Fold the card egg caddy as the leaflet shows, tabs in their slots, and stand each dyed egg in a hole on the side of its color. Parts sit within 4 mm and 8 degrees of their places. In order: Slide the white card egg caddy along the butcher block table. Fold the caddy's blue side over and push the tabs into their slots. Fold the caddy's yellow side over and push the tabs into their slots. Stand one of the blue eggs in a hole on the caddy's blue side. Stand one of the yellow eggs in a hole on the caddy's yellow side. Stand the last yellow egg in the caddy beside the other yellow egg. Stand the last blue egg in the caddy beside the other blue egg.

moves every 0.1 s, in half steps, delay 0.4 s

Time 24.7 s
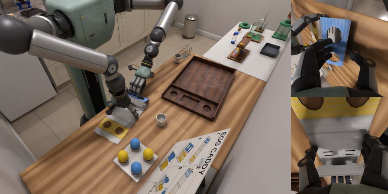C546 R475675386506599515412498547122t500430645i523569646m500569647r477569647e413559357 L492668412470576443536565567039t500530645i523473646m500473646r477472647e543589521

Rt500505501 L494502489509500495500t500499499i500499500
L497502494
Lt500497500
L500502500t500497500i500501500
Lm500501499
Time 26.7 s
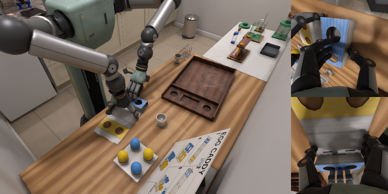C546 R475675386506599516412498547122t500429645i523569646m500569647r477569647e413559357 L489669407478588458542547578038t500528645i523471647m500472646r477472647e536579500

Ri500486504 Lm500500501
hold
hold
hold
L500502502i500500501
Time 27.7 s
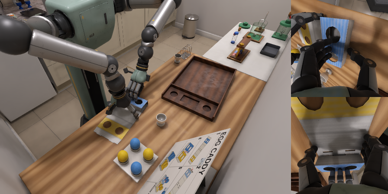C546 R475675386506599516412498547122t500429645i523569646m500569647r477569647e413559357 L490669408478588458542547578040t500530645i523472647m500471647r477472647e536579502

L500500502
Ri500485504
Lm500503499
hold
Ri500485503
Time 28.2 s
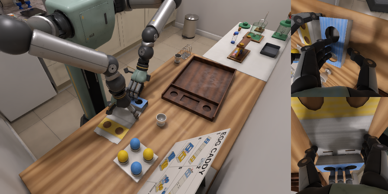C546 R475675386505599516412497547122t500430645i523569647m500569647r477569647e413559357 L490669409478588458542547578041t500530645i523472647m500470647r477472647e537580502

L502500502m500503500
L503500504
L503502506m500503500
Ri500486504 L503502506m500504500
hold
hold
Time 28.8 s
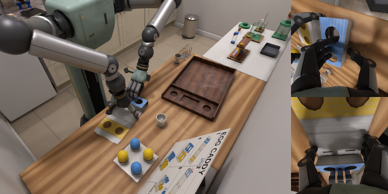C546 R475675386506599516412498547122t500429645i523569647m500569647r477569647e413559357 L490669409478588458542547578041t500530645i523472647m500471646r477472647e537580502

Rt500504501 Lm500504499
hold
hold
hold
L500504502
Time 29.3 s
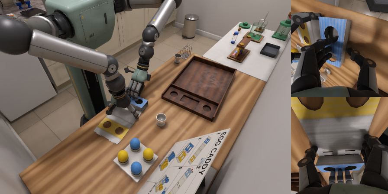C546 R475675386506599516412498547122t500429645i523569646m500569647r477569647e413559357 L491669410478588458542547578040t500530645i523472647m500472647r477472647e537580503

hold
L500504500
L500506500
Rt500503502 L500510500
Lm500502500
Rt500504502
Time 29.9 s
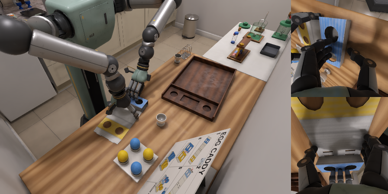C546 R475675386506599516412498547122t500429645i523569646m500569647r477569647e413559357 L491670410478588458542547578039t500530645i523472647m500472646r477472647e537580503

hold
Lm500502501
hold
hold
R498506502502502498500t500504500i500493501m500496500r500496500 L497498496t500502500i500498499m500500501r500498500
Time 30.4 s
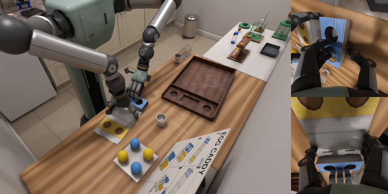C546 R475675386506599515412498547122t500429645i523569647m500569647r477569647e413559357 L491670410477588458542548577040t500530645i523472647m500472646r477472647e537581503

R496492501502506500500t500507500i500492500m500493500r500493500 L495492491
R493472495508514501500t500510500i500490500m500490500r500490500 Li500498500m500499501
R491454491513522504500t500511500i500490500m500490500r500490500 Lm500498500
R490452487515528508500t500497500i500502500m500490500r500490500
R490460485517532510500m500489500r500489500 L497496504
R489468481519534510500m500489500r500489500 L500498502500502500500
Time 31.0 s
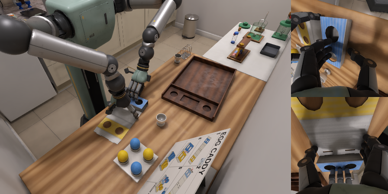C546 R475674386506599516412497548116t500432645i523565647m500565647r477565647e412558357 L491670409477588458541547578041t500531645i523471646m500472647r477471647e537580502

R487474476519534510500m500488500r500488500
R484476472519534510500m500488500r500488500
R484480472519532510500m500488500r500488500
R482482472519532510500m500488500r500488500
R482486470519532510500t500503500i500499500m500498500r500498500
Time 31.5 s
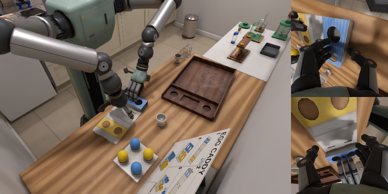C546 R473663382505595529429483568099t500432645i523564647m500549647r477549647e402558356 L490669408477588459542547578043t500531645i523470647m500470647r477470647e537580502

R482490468519532510500t500521501i500491501m500496499r500496499
R479492466518532512500t500508500i500499500m500498500r500498500
R479494466518532512500t500507499i500497500m500495500r500495500
R479496466519534510500t500504498i500496499m500496500r500496500
R479500466519534510500t500508499i500492500
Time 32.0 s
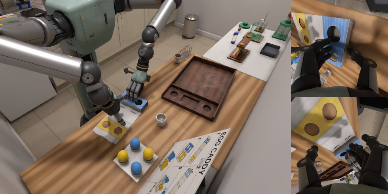C546 R468658373509589545456463582084t500431645i523564647m500533647r477533647e392562353 L490669408477588459542547577043t500531645i523470647m500470647r477470647e537580502

R477502465519534510500t500510500i500490500m500498500r500498500
R479504466517532510500t500511500i500489500
R480504468517532510500t500512500i500488500
R480504470519532510500t500512500i500489500
R480506472519532510500t500512500i500489500
